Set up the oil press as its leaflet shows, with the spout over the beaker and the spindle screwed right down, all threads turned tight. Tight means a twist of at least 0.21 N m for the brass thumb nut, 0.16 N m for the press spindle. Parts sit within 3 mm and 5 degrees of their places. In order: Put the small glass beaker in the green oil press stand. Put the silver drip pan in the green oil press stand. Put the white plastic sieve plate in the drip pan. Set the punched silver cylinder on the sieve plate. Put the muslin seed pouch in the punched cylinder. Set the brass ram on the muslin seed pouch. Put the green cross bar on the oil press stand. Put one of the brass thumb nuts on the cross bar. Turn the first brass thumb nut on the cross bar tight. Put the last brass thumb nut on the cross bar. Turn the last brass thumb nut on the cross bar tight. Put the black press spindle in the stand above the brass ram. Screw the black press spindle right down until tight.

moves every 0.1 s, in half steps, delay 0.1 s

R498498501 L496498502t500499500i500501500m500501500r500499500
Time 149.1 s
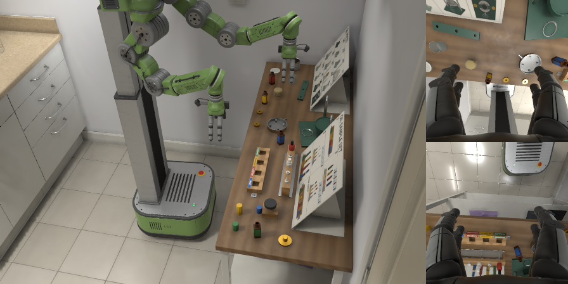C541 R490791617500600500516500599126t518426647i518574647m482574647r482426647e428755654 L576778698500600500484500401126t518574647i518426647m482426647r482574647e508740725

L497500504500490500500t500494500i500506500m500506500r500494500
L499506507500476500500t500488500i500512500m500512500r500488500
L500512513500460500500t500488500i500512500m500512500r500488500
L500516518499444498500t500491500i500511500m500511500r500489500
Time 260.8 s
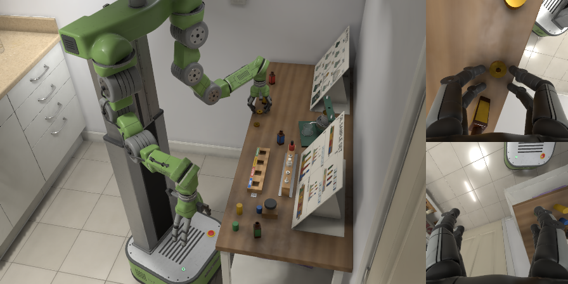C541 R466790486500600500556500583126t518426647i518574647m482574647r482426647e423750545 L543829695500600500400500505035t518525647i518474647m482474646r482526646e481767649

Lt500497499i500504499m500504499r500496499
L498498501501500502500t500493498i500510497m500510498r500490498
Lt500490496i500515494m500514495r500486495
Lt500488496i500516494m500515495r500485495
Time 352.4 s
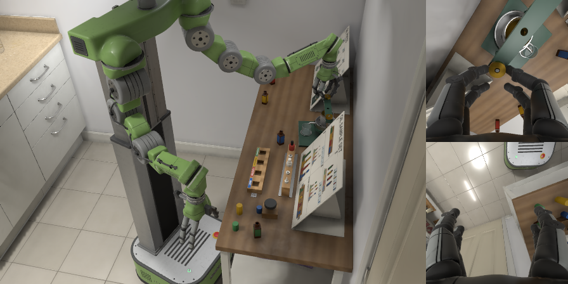C541 R472790483500600500557500582126t518426647i518574647m482574647r482426647e429750543 L614789664500600500407500462025t518520647i518479647m482480646r482520646e540743649

L505498502499558498500t500496498i500506498m500504499r500496499
L510498502500582500500t500491497i500513495m500509497r500491497
L513496500502602499500t500487495i500519493m500514494r500486494
L513496496502610499500
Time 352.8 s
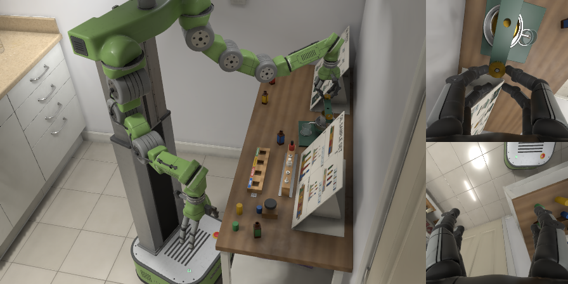C541 R472790483500600500557500582126t518426647i518574647m482574647r482426647e429750543 L617790664500600500403500526023t519519646i518480647m482491643r482510643e542741650

L512496492500610500500t500487496i500519493m500508497r500492497
L511496490500610500500
L509496487500610500500
L504496485499612498500
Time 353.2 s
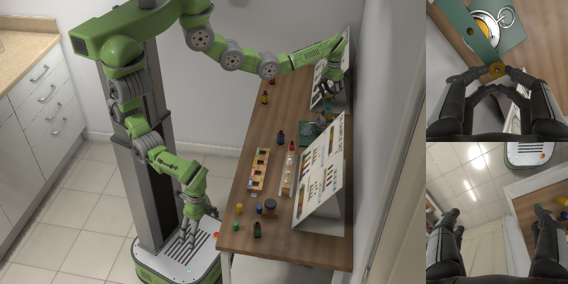C541 R472790483500600500557500582126t518426647i518574647m482574647r482426647e429750543 L620790662500600500444500583023t519519647i518480647m482494642r482507642e544737649

L501496484499612498500t500488496i500517494m500501500r500499500
L498496483500610500500t500490496i500516494m500499500r500500501
L494498483500610500500t500491497i500515495m500498501r500502501
L489498483500610500500t500492497i500513496m500498501r500502501
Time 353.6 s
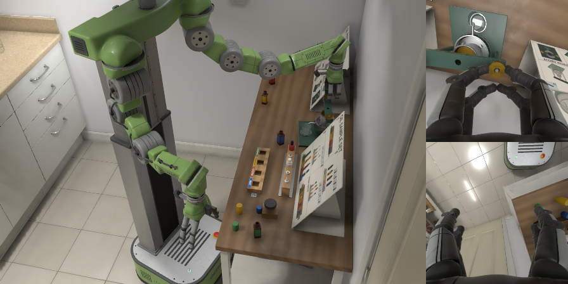C541 R472790483500600500557500582126t518426647i518574647m482574647r482426647e429750543 L620790658500600500524500597023t519519647i518480647m482493642r482508643e544736647

L488496484500612500500m500498501r500503501
L485498487500612500500e490510494
L482498491500610500500e490512494
L481496494500610500500t500491497r500499500e488512495
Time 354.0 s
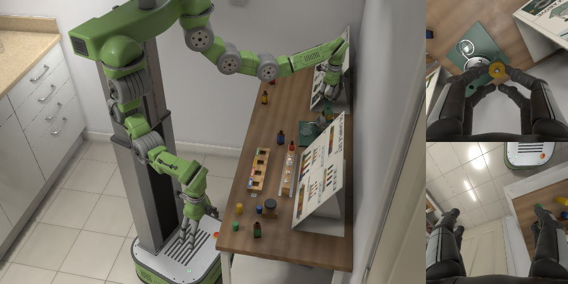C541 R472790483500600500557500582126t518426647i518574647m482574647r482426647e429750543 L618790655500600500592500539024t519519647i518480647m482491643r482510644e542739646

L480498496500610500500t500490496i500515495m500501499r500498499e488510495
L480498501500612500500m500502499
L479496504500612500500
L479496508500610500500t500490497i500516495
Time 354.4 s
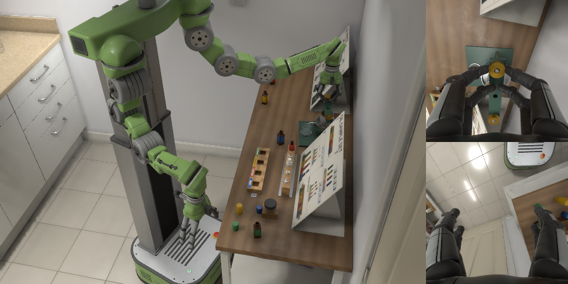C541 R472790483500600500557500582126t518426647i518574647m482574647r482426647e429750543 L614790655500600500595500468023t519519647i518480647m482492643r482509643e539740645

L483498511500610500500t500488496i500517494m500502499r500497499
L487498513502612499500t500487496i500517494m500503499
L487496515502612499500
L491496518500610500500t500488496i500516495m500501500r500499500
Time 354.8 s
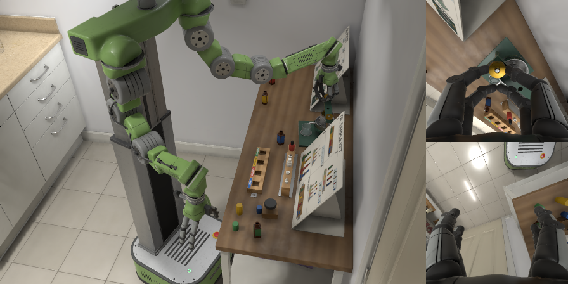C541 R472790483500600500557500582126t518426647i518574647m482574647r482426647e429750543 L612790657500600500541500409023t519520647i518481647m482493642r482507642e536740646

L495498518500606500500t500489496i500515495m500499500r500501500
L498498514500588500500t500490497i500513496m500498501r500502501
L498498510500562500500t500491497i500512496m500497501r500503501
L498498505500532500500i500511496m500497501r500503501
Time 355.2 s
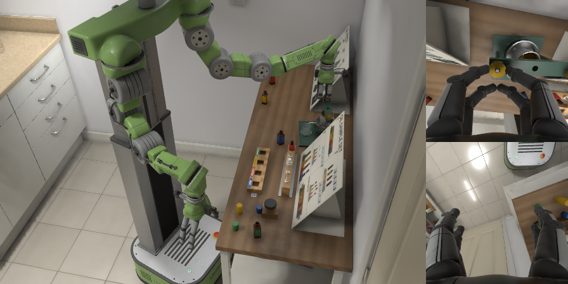C541 R472790483500600500557500582126t518426647i518574647m482574647r482426647e429750543 L611790661500600500475500403023t519520647i518481647m482491643r482509643e536738647

L498498501500510500500t500491497m500497501
Lt500492497i501510497
Lt500491497i501512496m500501500
Lt500492498i500510497r500499500
Lt500497499i500503499m500501500
L497498499500492500500t500501500i500499500m500499500r500501500
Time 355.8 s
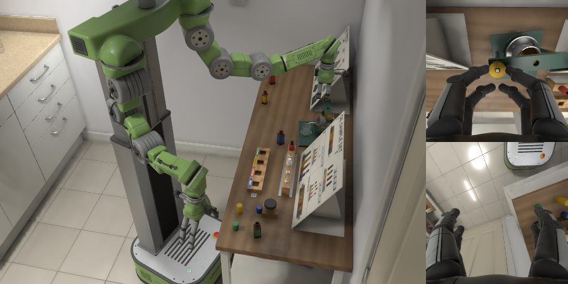C541 R472790483500600500557500582126t518426647i518574647m482574647r482426647e429750543 L611790661500600500473500404024t519520647i518480647m482491643r482510644e536737647

L496498496500468500500t500501500i500499500m500497500r500502500
L496498491500442500500t500502500i500498500m500496500r500503500
L498498487500416500500t500502500i500497500m500496500r500503500
L501498484502398499500t500505500i500495500m500492501r500508501
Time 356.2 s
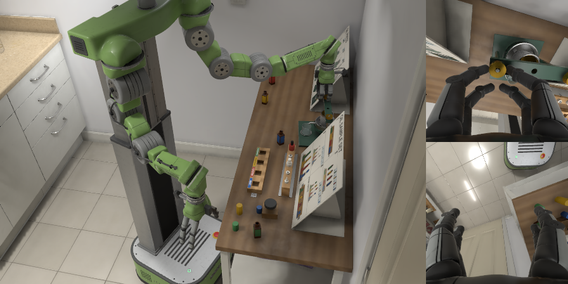C541 R472790483500600500557500582126t518426647i518574647m482574647r482426647e429750543 L611790659500600500513500401029t519523647i518478647m482487643r482513644e536739647

L503498483502388499500t500504499m500491502r500509502
L505498484499386498500t500502499i500498499m500491502r500509502
L510498488499386498500t500500499m500493502r500507502
L513496491500386500500t500499500
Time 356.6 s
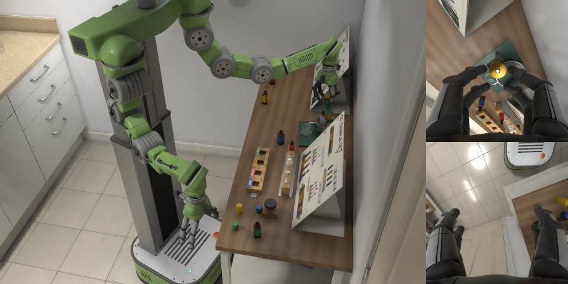C541 R472790483500600500557500582126t518426647i518574647m482574647r482426647e429750543 L613790656500600500582500443035t519526647i518475647m482478645r482522646e538741645

L513496494500386500500
L514498497500386500500t500499500
L513498500500388500500
L513496504499388498500
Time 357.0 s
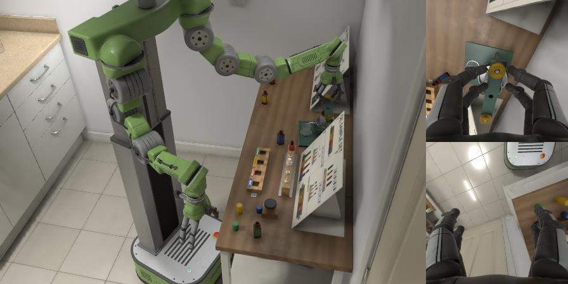C541 R472790483500600500557500582126t518426647i518574647m482574647r482426647e429750543 L617790655500600500597500524034t519525647i518475646m482476646r482524646e541739645

L511498508499386498500m500499500
L510498511500386500500
L507496514500386500500
L505496515500386500500
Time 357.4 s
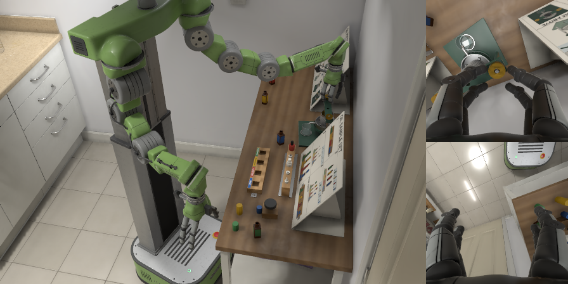C541 R472790483500600500557500582126t518426647i518574647m482574647r482426647e429750543 L620790658500600500537500593034t519525646i518475646m482475646r482524646e544737647

L501498515500386500500
L496498515500386500500
L493498517501386497500
L490498516501386497500
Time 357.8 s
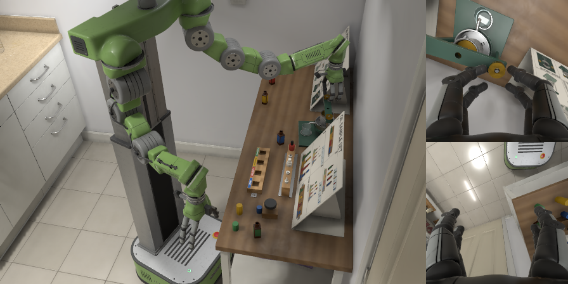C541 R472790483500600500557500582126t518426647i518574647m482574647r482426647e429750543 L620790662500600500454500589034t519525646i518475646m482475646r482524646e544737648

L487498513500386500500
L483496511498388501500
L482498509500388500500
L480498505500386500500
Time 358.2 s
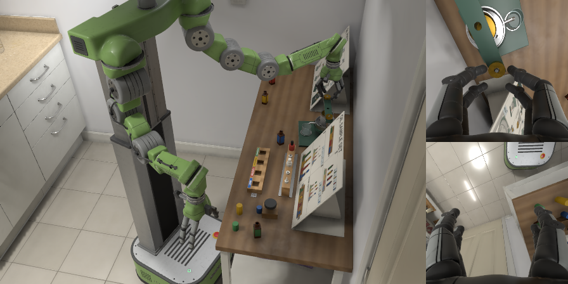C541 R472790483500600500557500582126t518426647i518574647m482574647r482426647e429750543 L617790664500600500403500525034t519525646i518475646m482475646r482524646e542740649

L480496501500386500500
L480498496500386500500
L481498494500386500500
L482498491500392500500
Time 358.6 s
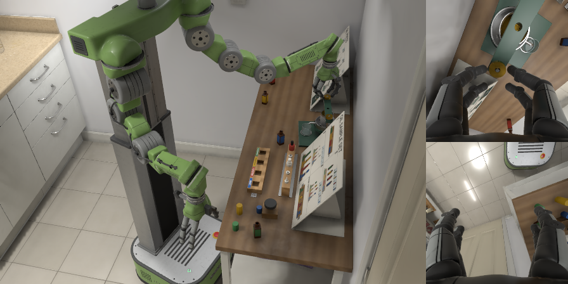C541 R472790483500600500557500582126t518426647i518574647m482574647r482426647e429750543 L614790663500600500412500452034t519525646i518475646m482475646r482524646e540744649

L487498491500412500500
L489498492500438500500
L494498496500466500500
hold
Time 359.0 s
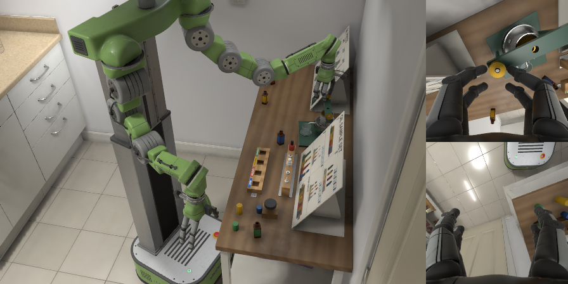C541 R472790483500600500557500582126t518426647i518574647m482574647r482426647e429750543 L612790662500600500445500416034t519525646i518475646m482475646r482524646e538745648

L497498499500498500500
hold
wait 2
L496496500500502500500t500497500i500502500m500502500r500498500
L496496500500504500500t500495500i500504500m500504500r500496500
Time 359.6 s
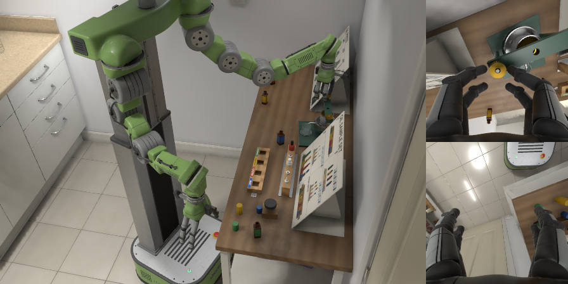C541 R472790483500600500557500582126t518426647i518574647m482574647r482426647e429750543 L612790662500600500446500416034t519525646i518475646m482475646r482524646e538745648

L496498500499508498500
L498498501499516498500t500495500i500504500m500504500r500496500
L502498504500536500500t500501500i500501500m500504500r500496500
L504498507500558500500t500501500i500499500m500504500
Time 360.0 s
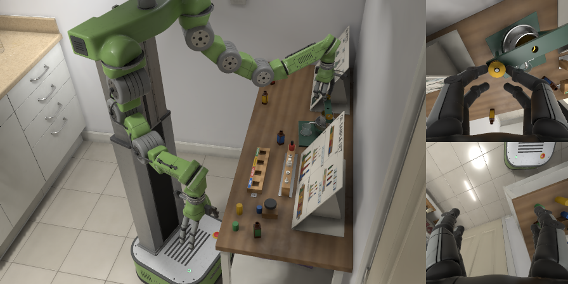C541 R472790483500600500557500582126t518426647i518574647m482574647r482426647e429750543 L612790662500600500434500425027t519521647i518478647m482480646r482520646e538745649

L508498507500582500500t500497499i500504499r500497499
L510498506500598500500t500491497i500511497m500508497r500492497
L513496504502606499500t500487496i500517495m500513495r500486495
L514496502502608499500i500517494m500512495r500487495
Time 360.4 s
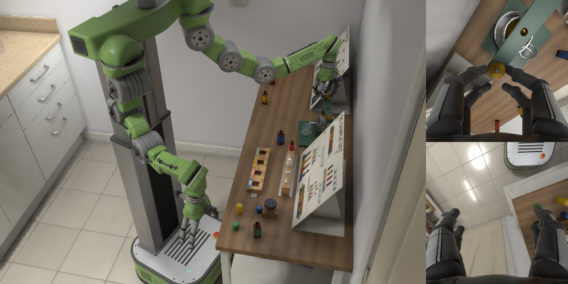C541 R472790483500600500557500582126t518426647i518574647m482574647r482426647e429750543 L615790664500600500403500474025t519520646i518479646m482485645r482514645e541742649

L513496498500608500500t500487496i500517494m500509497
L513496494500608500500m500504499
L512496492499608498500r500497499
L508496489499610498500
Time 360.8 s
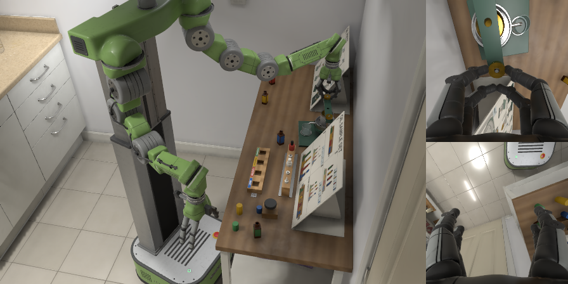C541 R472790483500600500557500582126t518426647i518574647m482574647r482426647e429750543 L618790663500600500414500552023t519519647i518480646m482493642r482506642e543738649

L506496486500610500500
L504496485500608500500
L500496482500608500500t500489496i500516494m500501499r500499499
L496496482500608500500t500490496i500515495m500501500r500499500
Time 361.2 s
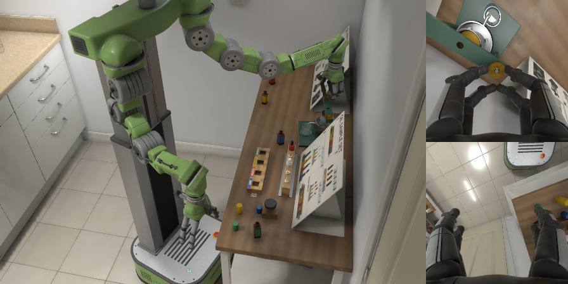C541 R472790483500600500557500582126t518426647i518574647m482574647r482426647e429750543 L620790661500600500479500598023t519519647i518479646m482493642r482506642e544736648

L494496483499608498500i500514495m500500499
L489496483499608498500m500501500e496510491
L486496485500608500500i500515495e494512492
L485496487500608500500
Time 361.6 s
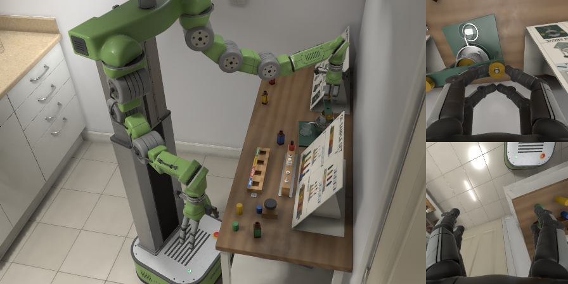C541 R472790483500600500557500582126t518426647i518574647m482574647r482426647e429750543 L619790657500600500564500577024t519519647i518480646m482492643r482507642e543738646

L482496491500608500500
L479496495502608499500
L479496497502608499500
L479496499500604500500
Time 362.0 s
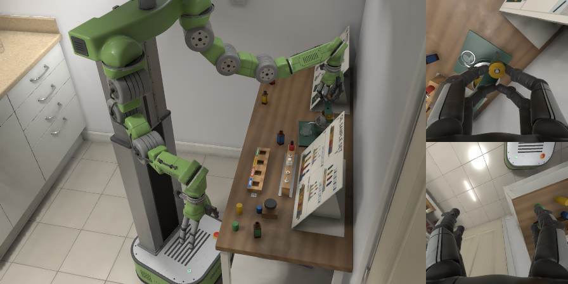C541 R472790483500600500557500582126t518426647i518574647m482574647r482426647e429750543 L616790655501600500600499507023t519520647i518480646m482492643r482507642e540740645

L483496502501586502500
L486496503501562502500
L492496502500534500500
hold
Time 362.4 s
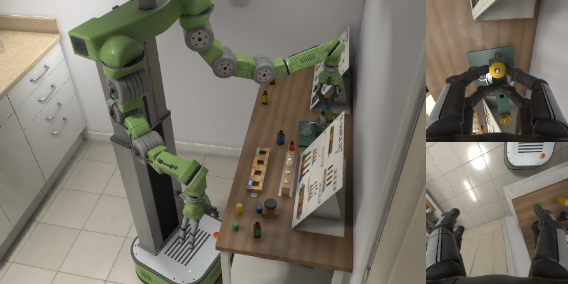C541 R472790483500600500557500582126t518426647i518574647m482574647r482426647e429750543 L614790655500600500592500460023t519520647i518480646m482492643r482507642e538740645

Lt499487496m500502499r500498499
hold
Lt500484494i500519493m500506497r500494497
Lt500476489i500530485m500517490r500483490
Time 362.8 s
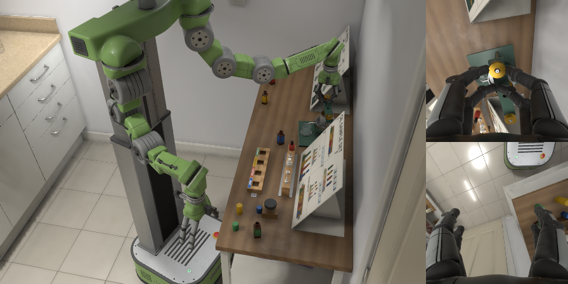C541 R472790483500600500557500582126t518426647i518574647m482574647r482426647e429750543 L614790655500600500592500460023t518519647i518480646m482493642r482506642e538740645

Lt500472486i500536480m500522486r500478486
Lt500471485i500538479m500523486r500477486
L494496501500504500500
L494496501500512500500t500471486m500522487
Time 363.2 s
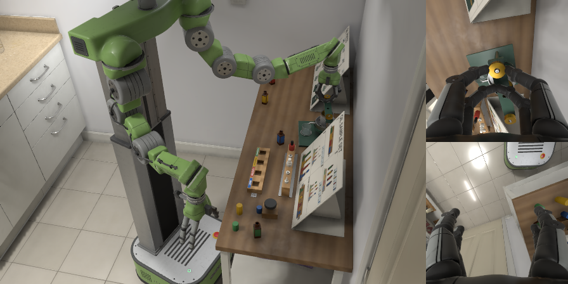C541 R472790483500600500557500582126t518426647i518574647m482574647r482426647e429750543 L614790655500600500591500460022t519518646i518481646m482494641r482504641e538740645

L492496502502520499500
L492496502502524499500
L493496504500524500500
L493496504500524500500
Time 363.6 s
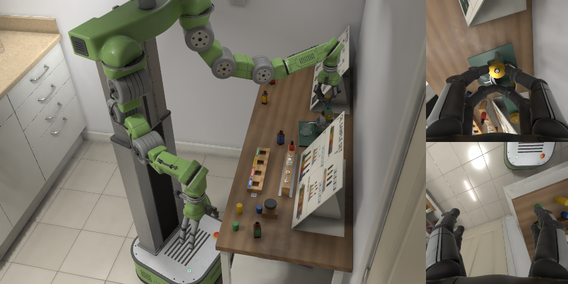C541 R472790483500600500557500582126t518426647i518574647m482574647r482426647e429750543 L613790656500600500583500445022t519518646i518481646m482494641r482504641e538740645

L493496504500524500500
L493496504500526500500
L493496504500526500500
L493496504502524499500
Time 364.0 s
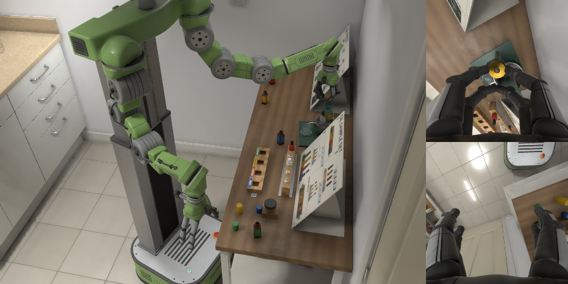C541 R472790483500600500557500582126t518426647i518574647m482574647r482426647e429750543 L613790656500600499572500430022t519518646i518481646m482494641r482504641e537740646

L493496504502524499500
L493496504500526500500
L494496505500524500500
L495496503500516500500
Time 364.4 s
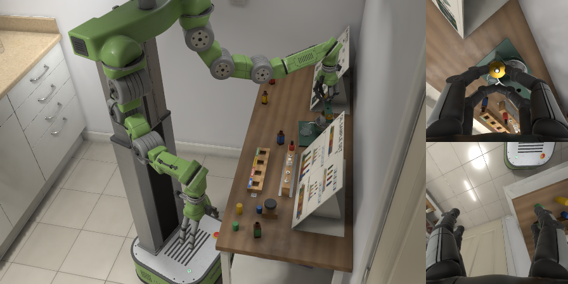C541 R472790483500600500557500582126t518426647i518574647m482574647r482426647e429750543 L612790657500600500560500420022t520519646i518481646m482494641r482504641e537740646

hold
L496496502i501538480
Lt498471486i501538480
Li501538480
L495496503502508499500i502538480
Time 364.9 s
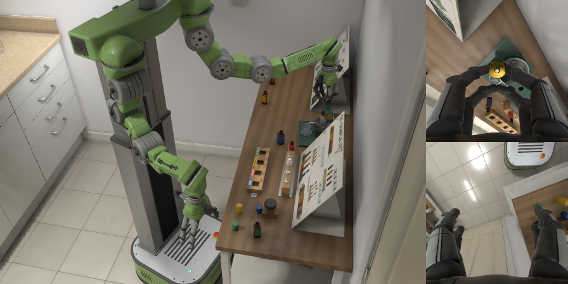C541 R472790483500600500557500582126t518426647i518574647m482574647r482426647e429750543 L612790657500600499557500418022t520519646i518481646m482494641r482504641e537740646

L495496503502516499500i502538480
L496496504500520500500i502538480
L496496504500520500500i502538479
L495496503500514500500i502538479
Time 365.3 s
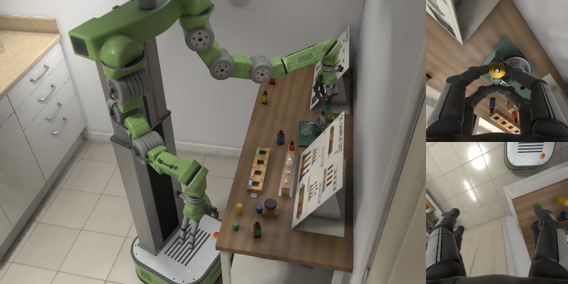C541 R472790483500600500557500582126t518426647i518574647m482574647r482426647e429750543 L612790657500600500547500412022t520519647i518480646m482494641r482504641e536739646

Li502538479
Li502538479
Li502538479
Lt499477490i502530486m500517491r500483491
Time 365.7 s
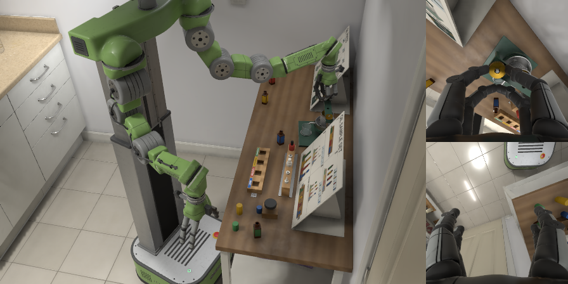C541 R472790483500600500557500582126t518426647i518574647m482574647r482426647e429750543 L612790657500600500545500411023t520519647i518480646m482494641r482505641e536739646

Lt500492497i501511496m500506497r500494497
Lt500501500i500499500m500499500r500501500
Lt500501500i500499500
Lt499501500i500498500m500499500r500501500
Lt499501500i500498500m500498500r500502500
Lt499504499i500495500m500492501r500508501
Lt499508499i500493500m500485503r500516503
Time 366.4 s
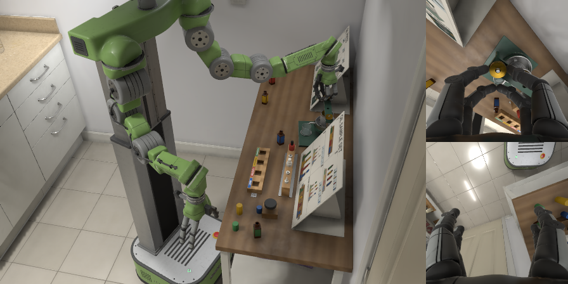C541 R472790483500600500557500582126t518426647i518574647m482574647r482426647e429750543 L612790658500600500544500410029t519523647i518478647m482491642r482507642e536739646

Li500495500m500485504r500517504
Lt499503500m500488503r500514503
Lt500499500m500493502r500508502
Lm500496501
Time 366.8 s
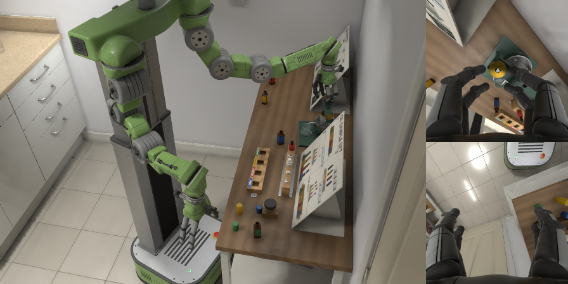C541 R472790483500600500557500582126t518426647i518574647m482574647r482426647e429750543 L612790658500600500544500410041t518530646i518472647m482476646r482524646e536739646

Lm500497501r500502501
hold
hold
L496472497t500505500i500494500m500494500r500506500
L490450489499494498500t500506500m500494500r500506500
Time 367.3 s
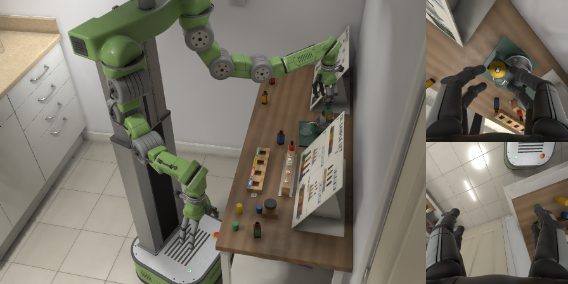C541 R472790483500600500557500582126t518426647i518574647m482574647r482426647e429750543 L612788657500600500544500410042t519529646i518471647m482472647r482528647e536738646

L471452454500478500500r500506500
L447470417500460500500m500497500
L435484392500448500500
L430496383501442502500
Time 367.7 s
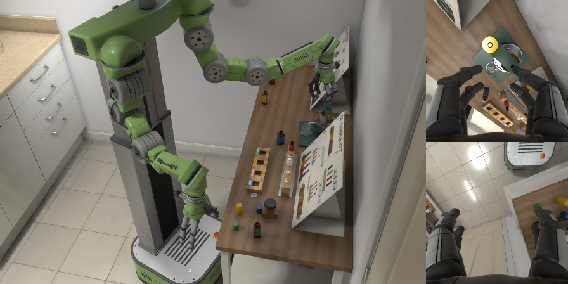C541 R472790483500600500557500582126t518426647i518574647m482574647r482426647e429750543 L601781639501600500570499429052t519534646i518466647m482466647r482534647e528741639

L430502381499442503500
L430508381499442503500
L429518384499442503500
L430526385499444503500
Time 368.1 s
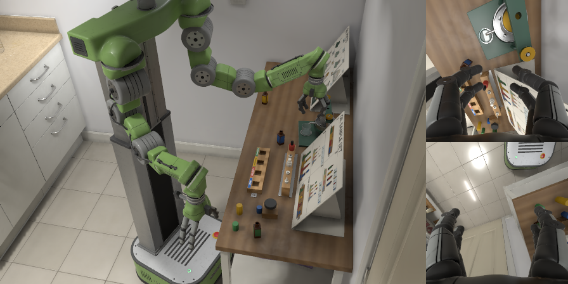C541 R472790483500600500557500582126t518426647i518574647m482574647r482426647e429750543 L588782617501600501591499459052t519534646i518466647m482466647r482534647e517748629

L431532384499444503500
L431532384498444501500
L430532385498444501500
L430532387496442502500
